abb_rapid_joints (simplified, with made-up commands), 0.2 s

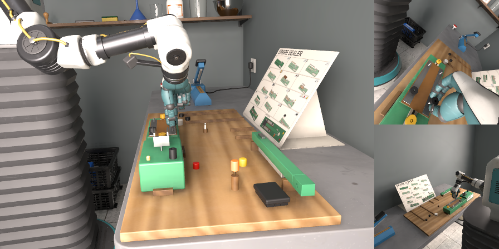R joints 27 30 73 65 -100 -85, 461 -355 104, 0 0 -100, 11 99 0, 11, tips 15 33 125, 24 57 125, 6 59 125, -10 43 56, -22 42 51. Torso joints 397. Base. Camera 377 -1151 315, 15 95 -27, 99 -17 -5
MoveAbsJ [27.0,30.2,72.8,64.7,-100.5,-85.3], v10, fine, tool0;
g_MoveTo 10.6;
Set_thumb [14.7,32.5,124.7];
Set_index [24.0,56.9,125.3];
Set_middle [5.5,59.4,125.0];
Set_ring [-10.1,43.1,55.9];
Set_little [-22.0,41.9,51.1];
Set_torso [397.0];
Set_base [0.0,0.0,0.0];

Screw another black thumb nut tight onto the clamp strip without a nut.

MoveAbsJ [26.8,29.9,72.0,64.4,-99.9,-86.1], v30, fine, tool0;
g_MoveTo 0.0;
Set_thumb [16.6,46.3,120.8];
Set_index [22.8,50.4,123.5];
Set_middle [6.2,54.0,123.4];
Set_ring [-10.2,43.3,55.6];
Set_little [-21.7,41.9,51.2];
Set_base [0.1,0.0,0.0];
